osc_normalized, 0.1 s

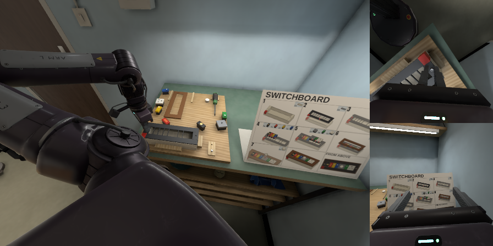R 496 -158 1146, 87 49 -7, 50 -86 11, 110. L 199 456 940, 0 0 -100, 2 100 0, 14. Base. Head 50 47. Camera 103 62 1365, 43 53 -73, 77 -64 0

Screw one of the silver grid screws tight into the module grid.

[0.000, 0.000, 0.000, 0.000, 0.000, 0.000, -1.00, 0.000, 0.002, 0.000, 0.000, 0.001, 0.355, 0.75, 0.000, 0.000, 0.000, 0.000, 0.000]
